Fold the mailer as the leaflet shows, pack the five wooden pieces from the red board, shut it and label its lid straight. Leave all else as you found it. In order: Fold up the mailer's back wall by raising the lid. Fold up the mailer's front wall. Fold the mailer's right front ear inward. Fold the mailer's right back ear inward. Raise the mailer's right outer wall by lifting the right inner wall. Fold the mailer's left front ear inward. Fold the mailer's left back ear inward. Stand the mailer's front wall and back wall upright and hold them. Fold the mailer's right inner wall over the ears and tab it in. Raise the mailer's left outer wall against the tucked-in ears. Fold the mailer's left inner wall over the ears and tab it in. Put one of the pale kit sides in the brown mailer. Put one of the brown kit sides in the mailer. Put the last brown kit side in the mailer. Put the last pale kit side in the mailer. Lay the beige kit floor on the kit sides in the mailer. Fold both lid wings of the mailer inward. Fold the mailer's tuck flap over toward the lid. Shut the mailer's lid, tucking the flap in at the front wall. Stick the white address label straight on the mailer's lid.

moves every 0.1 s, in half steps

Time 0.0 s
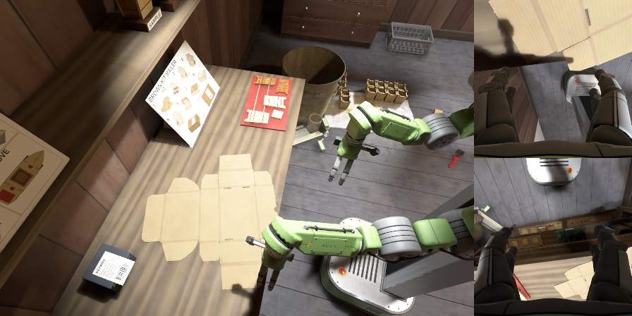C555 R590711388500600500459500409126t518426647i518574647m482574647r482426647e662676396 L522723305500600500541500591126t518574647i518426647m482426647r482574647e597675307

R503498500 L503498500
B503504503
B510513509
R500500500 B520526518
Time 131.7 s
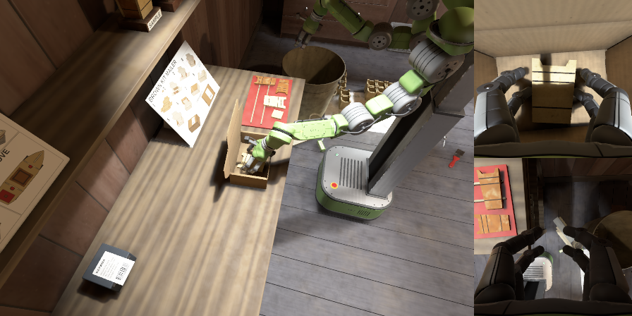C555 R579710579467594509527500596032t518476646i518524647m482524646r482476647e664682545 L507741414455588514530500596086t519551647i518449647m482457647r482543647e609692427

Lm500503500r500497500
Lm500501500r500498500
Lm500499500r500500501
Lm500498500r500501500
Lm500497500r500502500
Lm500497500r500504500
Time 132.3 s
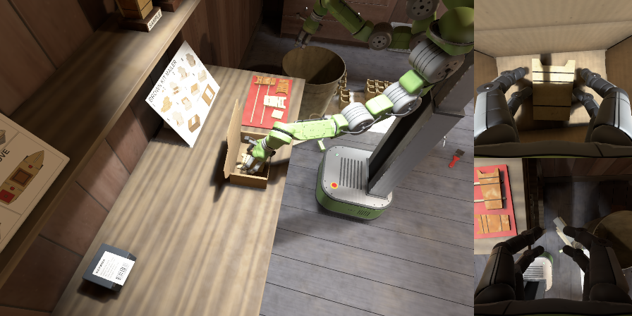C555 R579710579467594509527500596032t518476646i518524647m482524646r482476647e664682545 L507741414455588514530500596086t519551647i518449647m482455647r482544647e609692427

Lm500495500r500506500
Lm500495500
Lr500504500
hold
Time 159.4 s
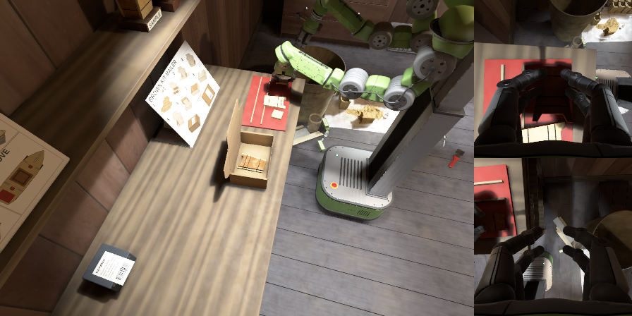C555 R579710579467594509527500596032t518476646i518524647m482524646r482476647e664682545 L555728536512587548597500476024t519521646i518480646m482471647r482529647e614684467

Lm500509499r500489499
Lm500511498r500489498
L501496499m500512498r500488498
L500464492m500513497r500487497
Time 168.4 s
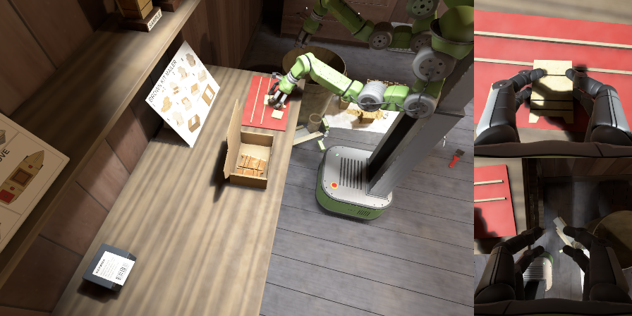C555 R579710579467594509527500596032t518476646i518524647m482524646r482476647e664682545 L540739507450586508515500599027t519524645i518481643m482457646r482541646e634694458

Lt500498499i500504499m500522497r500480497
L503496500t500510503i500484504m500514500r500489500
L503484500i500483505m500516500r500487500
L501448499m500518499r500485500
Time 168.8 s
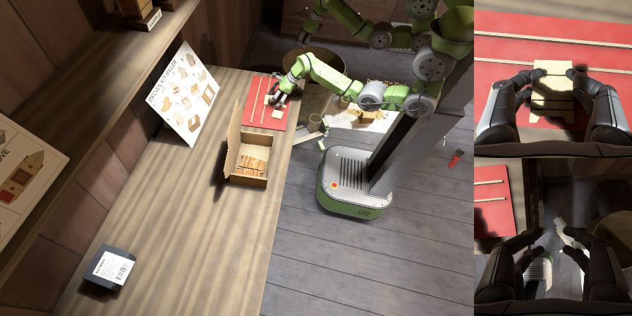C555 R579710579467594509527500596032t518476646i518524647m482524646r482476647e664682545 L540738507450587507515500599039t519529646i518474646m482457647r482542647e634694458

L501422499m500520499r500482499
L501442499m500521498r500480498
L501478499m500523497r500477497
Lm500525496r500475497
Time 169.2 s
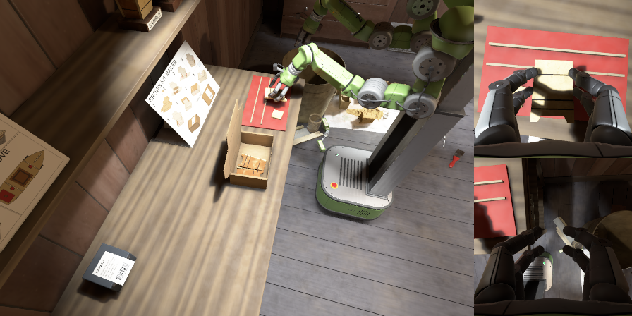C555 R579710579467594509527500596032t518476646i518524647m482524646r482476647e664682545 L540727507450586508515500599047t519531647i518469647m482459648r482543648e633690459

Lm500526496r500473496
Lm500528495r500472495
Lm500530494r500470494
Lm500532494r500468494
Lm500533493r500466493
Lm500535492r500464492
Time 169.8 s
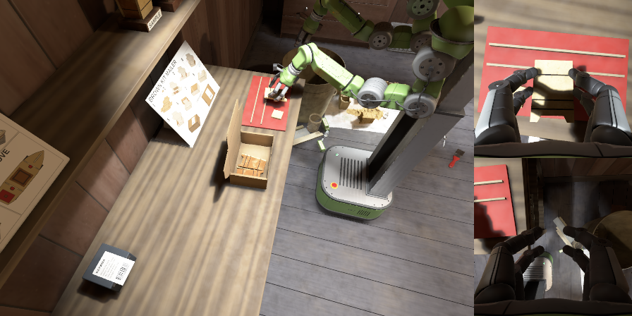C555 R579710579467594509527500596032t518476646i518524647m482524646r482476647e664682545 L540727507450587508515500599047t519531647i518469647m482459648r482542648e633690459

Lm500536491r500463491
Lm500538490r500461490
Lm500539489r500459489
Lm500541488r500458488
Lm500542487r500456487
Lm500544486r500455486
Lr500454485
Lm500546485r500453485
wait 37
L501450487
L497408472
L489420437500504500500
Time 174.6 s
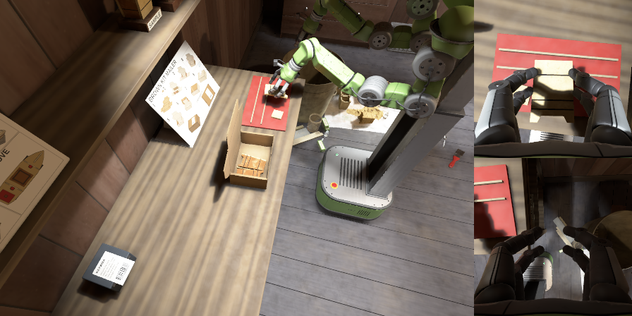C555 R579710579467594509527500596032t518476646i518524647m482524646r482476647e664682545 L539718504450586508515500599047t519531647i518469647m482459648r482542648e632687459

L482460400500506497500
Re499498501 L479486380500506497500e499508460
L476496377499506499500
L476502377499508499500
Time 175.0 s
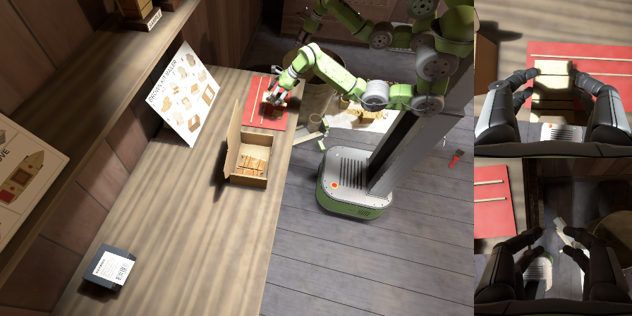C555 R579709579467594509527500596032t518476646i518524647m482524646r482476647e664681545 L534713481452587510520499598047t519531647i518469647m482459648r482542648e632687451

L474500380499508499500
L467500382499506499500
L462500383499506499500
L458498385499506499500
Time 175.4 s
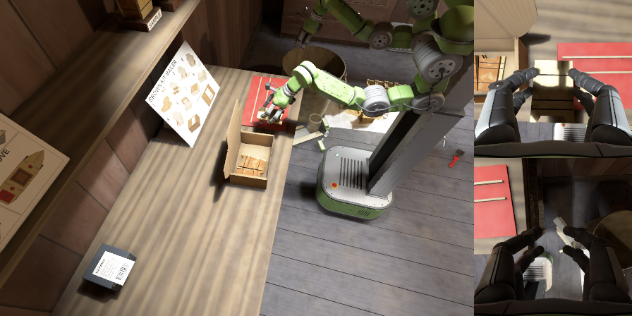C555 R579710579467594509527500596032t518476646i518524647m482524646r482476647e664682545 L527713456454588513526499597047t519531647i518469647m482459648r482542648e628686443

L454498386499506499500
L454498386499506499500
L455502388499504501500
Re499498501 L454514392499502501500e450492454
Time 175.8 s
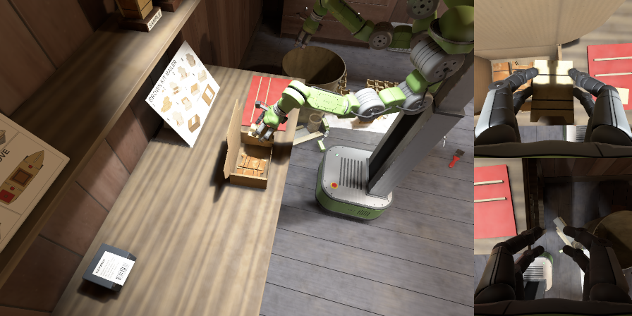C555 R579710579467594509527500596032t518476646i518524647m482524646r482476647e664682545 L517714432456588515530499595047t519531647i518469647m482459648r482542648e617682434

L456532399
L465564424
L478592451
L490590479
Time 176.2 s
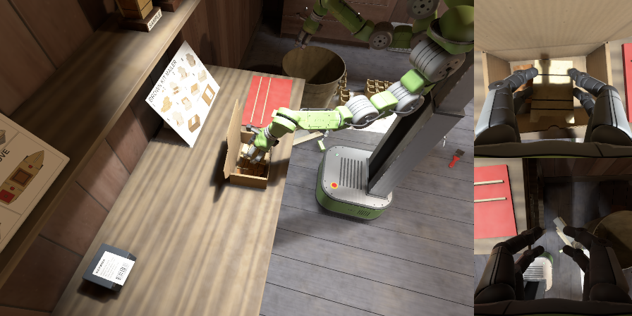C555 R579710579467594509527500596032t518476646i518524647m482524646r482476647e665681545 L508727414456588515531499595047t519531647i518469647m482459648r482542648e609684426

L500568497t500506500i500494500m500541487r500458487
L503538506t500512500i500488500m500536490r500463490
Lt500516500i500484500m500531492r500469492
Lt500515500i500484500m500526494r500473494
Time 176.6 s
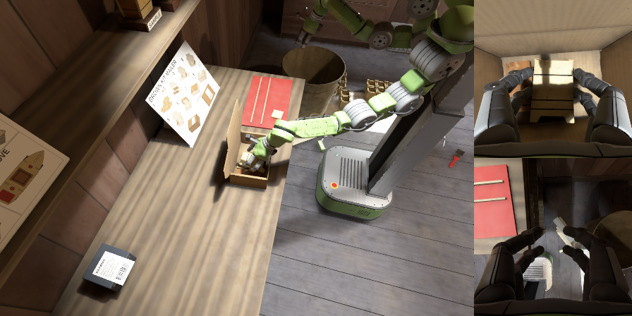C555 R579710579467594509527500596032t518476646i518524647m482524646r482476647e665681545 L508736414455588515530499595068t519542647i518458647m482459647r482542647e610687426

Lm500524495r500475495
Lm500522496r500477496
Lm500521496r500479496
L503498500m500519497r500481497
Lm500517497r500482497
Lm500515498r500484498
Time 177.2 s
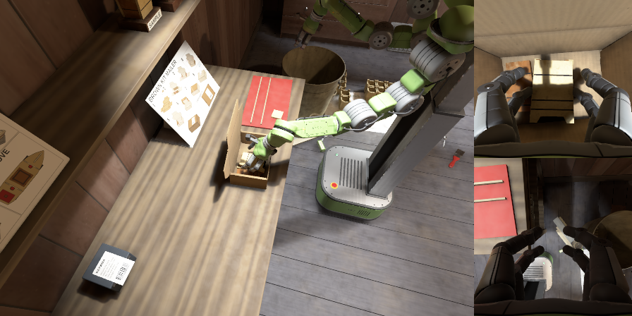C555 R579710579467594509527500596032t518476646i518524647m482524646r482476647e664681545 L508736414455588514530500595088t519552647i518448647m482458647r482542647e610687427

Lm500514498r500486498
Lm500512498r500488498
Lm500510499r500490499
Lm500509499r500492499
Lm500507500r500494500
Lm500505500r500495500
Lm500503500r500497500
Lm500502500r500499500
Lm500500501r500500499
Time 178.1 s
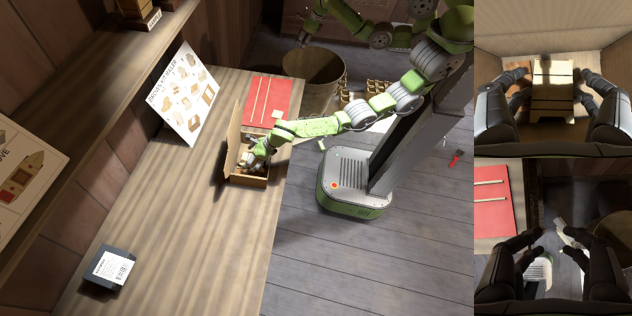C555 R579710579467594509527500596032t518476646i518524647m482524646r482476647e664681545 L508736414455588514530500595088t519552647i518448647m482457647r482543647e610687427

Lm500498501r500502500
Lm500497500r500503500
Lm500496500r500505501
Lm500494499r500506500
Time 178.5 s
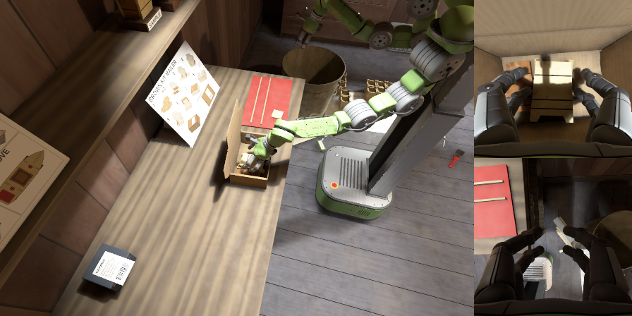C555 R579710579467594509527500596032t518476646i518524647m482524646r482476647e664681545 L508736414455588514530500595088t519552647i518448647m482454647r482546647e610687427

Lm500494500r500505500
hold
Lm500498500r500502500
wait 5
L503498503
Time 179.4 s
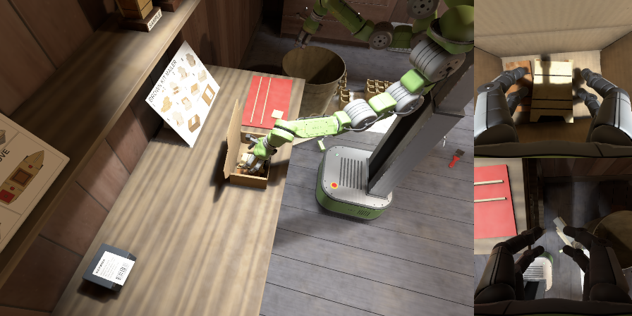C555 R579710579467594509527500596032t518476646i518524647m482524646r482476647e664681545 L508736414455588514530500595088t519552647i518448647m482448647r482551647e610687427

hold
hold
L501496501
hold
L501494501
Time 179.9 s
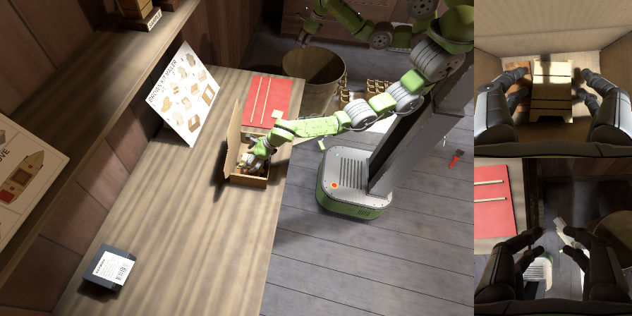C555 R579710579467594509527500596032t518476646i518524647m482524646r482476647e664681545 L508736414455588514530500595088t519552647i518448647m482448647r482551647e610687427

L503474500
L504446501
L513414504
L526398516
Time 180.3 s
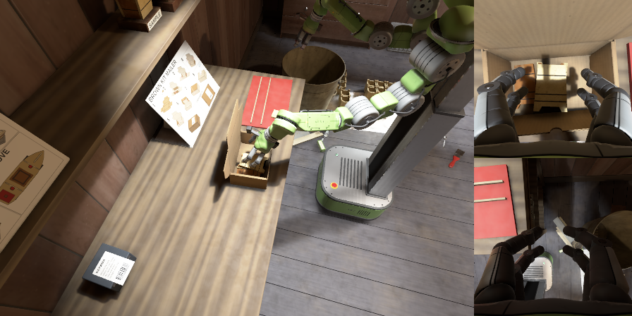C555 R579710579467594509527500596032t518476646i518524647m482524646r482476647e664681545 L509723415455588514530500595088t519552647i518448647m482448647r482551647e610684427

L542416549
L555448584t500496500i500501500m500502500r500498500
L561478603500502500500t500491500i500507500m500507500r500493500e555520547
L562492612501504501500t500489500i500511500m500511500r500489500e559526545
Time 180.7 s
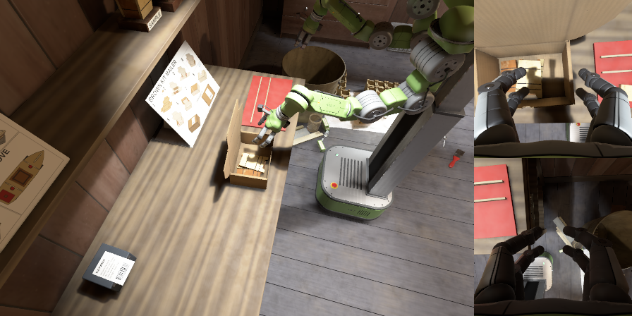C555 R579710579467594510527500596032t518476646i518524647m482524646r482476647e664682545 L521713432454588514530501595078t519546647i518451647m482452647r482548647e619684434

L562500615i500510500m500510500e557522541
L559500612503504500500t500501500i500503500m500504500r500496500e556516537
Re499498501 L549504614503506500500t500506500i500501500m500501500r500499500e542516532
L536510615t500501500i500502500m500501500r500498500
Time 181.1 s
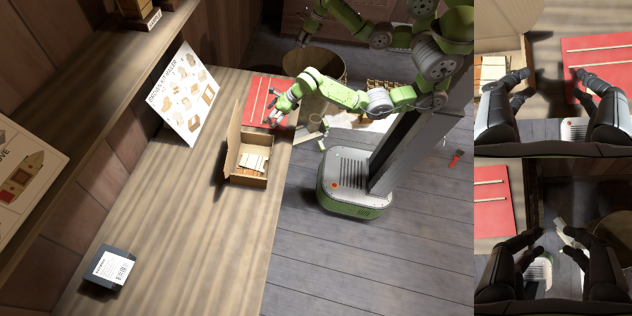C555 R579709579467594509527500596032t518476646i518524647m482524646r482476647e664682545 L532714456454587516533500594071t519545647i518458647m482459647r482542647e631688442

L531526615501504501500t500497499i500504499m500504499r500496499
L531540613501504501500t500490499i500512498m500512498r500488498
L536548610501504501500t500497500i500501500m500501500r500500499
L539544601501504501500r500503500
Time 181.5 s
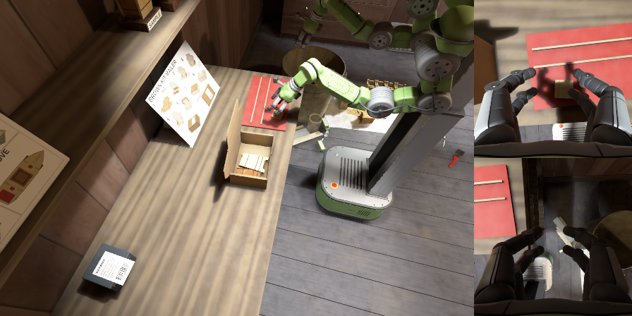C555 R579710579467594509527500596032t518476646i518524647m482524646r482476647e664681545 L538722480453587517535500594059t519539646i518464646m482464646r482536646e637692447

L527526562m500494501r500506501
L510508521
hold
Li500499500
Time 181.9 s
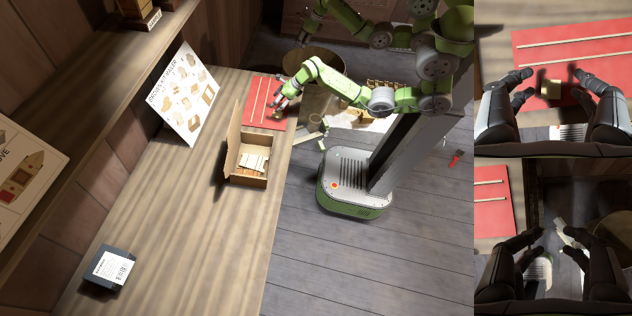C555 R579710579467594509527500596032t518476646i518524647m482524646r482476647e664681545 L541725485453587518536500593063t519540647i518461647m482460647r482540647e639693448

hold
hold
hold
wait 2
L503526491
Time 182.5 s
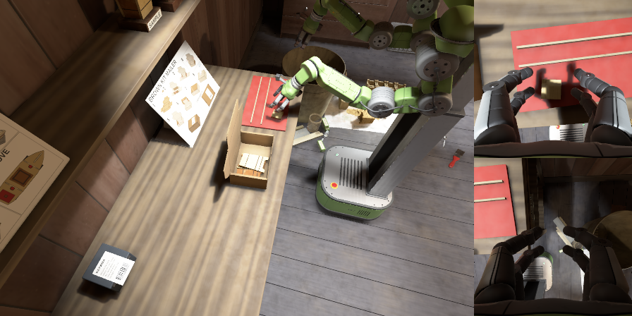C555 R579710579467594509527500596032t518476646i518524647m482524646r482476647e664681545 L540725485453586518536500593064t519540647i518460647m482460647r482540647e639693448

L503552489500502500500
L504562490
L504552496
L504540499
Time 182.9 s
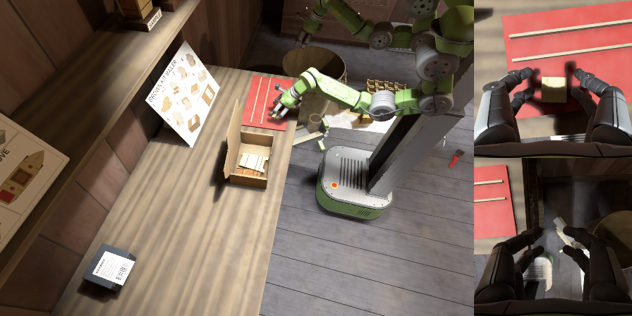C555 R579710579467594509527500596032t518476646i518524647m482524646r482476647e664681545 L541737484454587518537500593064t519540647i518460647m482460647r482540647e641697447

L503526500
L501512499
hold
L501504499
Lt500497500i500503500m500503500r500497500
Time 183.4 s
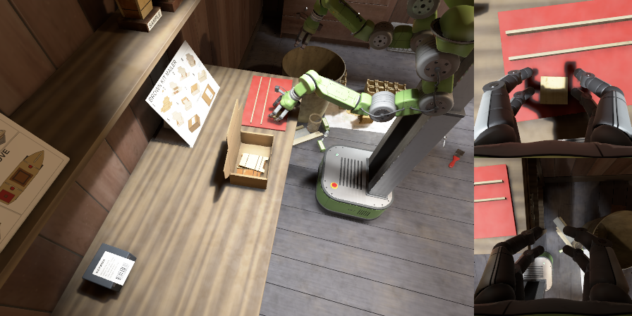C555 R579710579467594509527500596032t518476646i518524647m482524646r482476647e664681545 L541739484453586518537500593064t519540647i518460647m482460647r482540646e642698447

Lt500492500i500508500m500508500r500492500
Lt500488500i500512500m500512500r500488500
Lt500488500i500512500m500512500r500488500
Lt500488500i500512500m500512500r500488500
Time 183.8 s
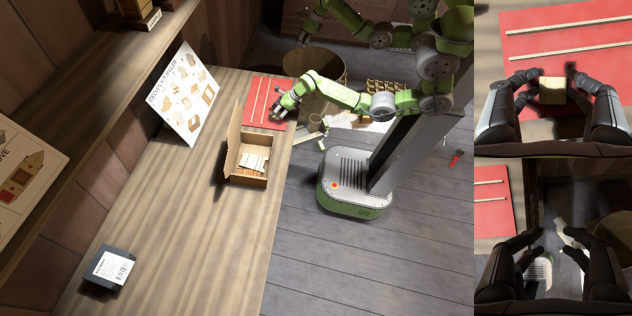C555 R579710579467594509527500596032t518476646i518524647m482524646r482476647e664682545 L541739484453586518537500593039t519527647i518472647m482468647r482532647e642698447

Lt500495500i500506500m500508500r500492500
Lt500495500i500506500m500499500r500501500
Lt500498499i500503499m500504499r500496499
Lt500494498i500509497m500511497r500489497
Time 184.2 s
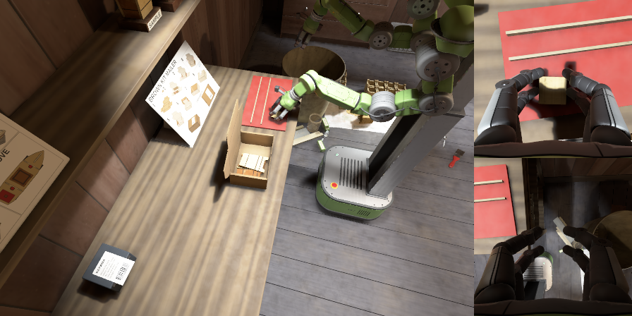C555 R579710579467594509527500596032t518476646i518524647m482524646r482476647e664682545 L541739484453586518537500593026t519521646i518479646m482468647r482531647e642698447

Lt500490496i500515494m500519495r500482495
Lt500489496i500517494m500523494r500478494
Li500511495r500478494
Li500505498
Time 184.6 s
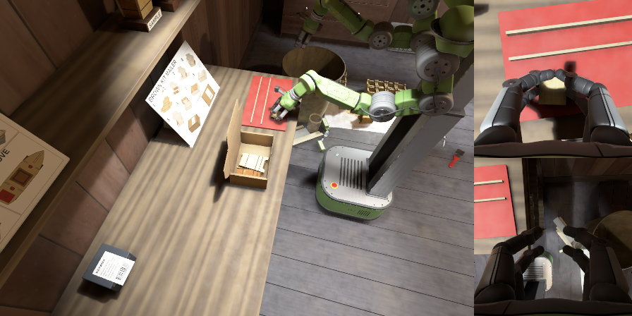C555 R579710579467594509527500596032t518476646i518524647m482524646r482476647e664681545 L541739484453586518537500593000t519510642i518495641m482470646r482530646e642698447

Li500501500
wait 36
L503502500
L503498500
L503486500
L501452499
L501422499
